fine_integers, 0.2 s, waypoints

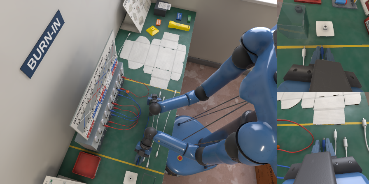R 455 -144 810, 14 -70 -70, -98 -19 0, 22. L 442 322 810, 13 69 -71, 98 -19 0, 22. Base. Camera 437 434 2066, 10 -42 -90, -96 -27 2
45472,-14431,81001,19480,-15994,8091,2153,44181,32191,80970,-19470,-16104,-7973,2184,0,0,0

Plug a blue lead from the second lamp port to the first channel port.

45495,-14427,80027,19518,-16006,8082,2153,44193,32213,80061,-19485,-16105,-7977,2184,7,5,2
